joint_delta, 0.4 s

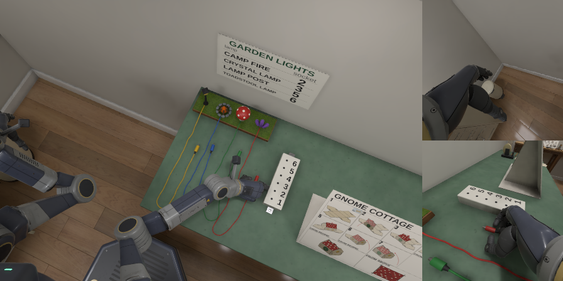R joints -38 46 83 67 -76 -39 83, 606 -337 1, 49 1 -87, 3 -100 1, 14, tips 17 27 106, 17 67 108, 6 44 75, -10 40 66, -21 39 60. L joints -7 47 42 127 -44 -111 -14, 367 418 265, 6 1 -100, -54 -84 -4, 96, tips 15 12 123, 21 -106 124, 4 -106 125, -13 -107 122, -28 -104 102. Torso joints 624. Base. Camera 276 -305 1287, 30 14 -94, 42 -91 0

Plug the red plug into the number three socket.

R530498501457480522524501t500500500i500501500m500499499r500500500l501500501 L495499496496495502507500 B500500500
